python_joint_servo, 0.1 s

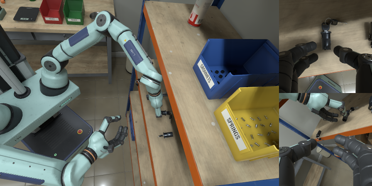R joints -15 42 -1 92 52 70 -3, 615 158 132, -3 97 -25, 63 -17 -75, 39, tips 0 -31 176, 15 30 178, -15 30 178. L joints 31 35 43 83 -86 82 131, 703 396 59, 26 22 -94, 62 -78 -1, 37, tips 0 30 177, 15 -29 178, -15 -29 178. Torso joints 447. Camera 779 -73 810, -24 52 -82, 80 59 14
right.servo_j([-0.258, 0.741, -0.024, 1.607, 0.912, 1.220, -0.055])
right.gripper.move(0.039)
right.move_thumb(0.000, -0.031, 0.176)
right.move_index(0.015, 0.030, 0.178)
right.move_middle(-0.015, 0.030, 0.178)
left.servo_j([0.535, 0.606, 0.757, 1.446, -1.498, 1.422, 2.283])
left.gripper.move(0.037)
left.move_thumb(0.000, 0.030, 0.177)
left.move_index(0.015, -0.029, 0.178)
left.move_middle(-0.015, -0.029, 0.178)
torso.move(0.447)

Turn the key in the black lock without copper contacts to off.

right.servo_j([-0.259, 0.741, -0.025, 1.606, 0.911, 1.219, -0.053])
right.move_thumb(0.000, -0.032, 0.176)
left.servo_j([0.518, 0.658, 0.739, 1.346, -1.471, 1.479, 2.187])
left.gripper.move(0.036)
left.move_middle(-0.015, -0.028, 0.178)
